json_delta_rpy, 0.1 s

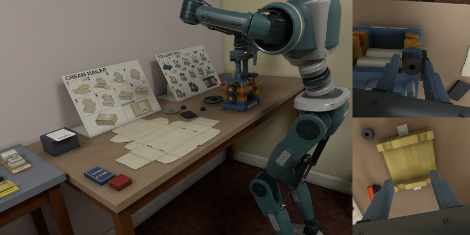R 449 -319 162, 0 0 -100, -100 0 0, 54. L 282 59 180, -1 0 -100, 17 98 0, 33. Base. Camera -399 1211 471, 67 -66 -34, -73 -68 -10

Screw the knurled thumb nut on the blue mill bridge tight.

{"left": {"rotation": {"roll": 0.0, "pitch": -0.2, "yaw": 13.0}}}
